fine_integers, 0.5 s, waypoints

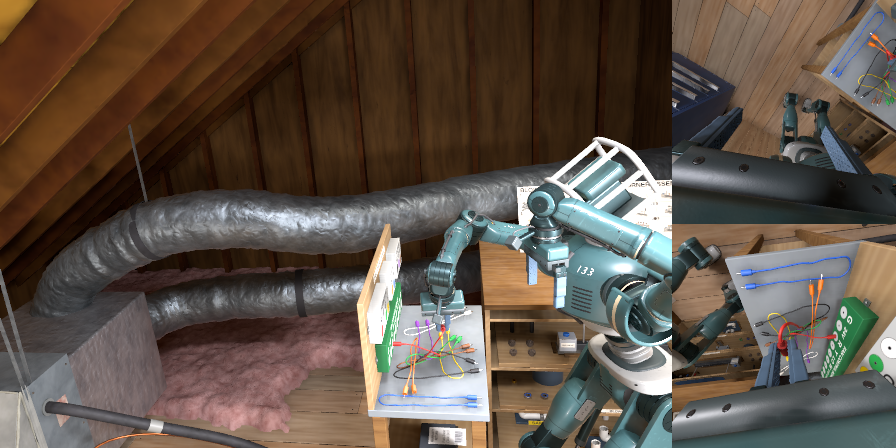R 485 -25 239, -9 -37 -93, 98 -22 -1, 12. L 331 250 448, 0 0 -100, 0 -100 0, 110. Base. Camera 886 1316 1038, -10 -94 -32, -98 14 -11
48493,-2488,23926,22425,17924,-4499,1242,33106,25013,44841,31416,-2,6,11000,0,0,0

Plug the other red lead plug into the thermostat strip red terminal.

48939,-1911,24752,18295,21358,-3806,10,33105,25032,44824,31410,5,4,11000,-24,-15,-2
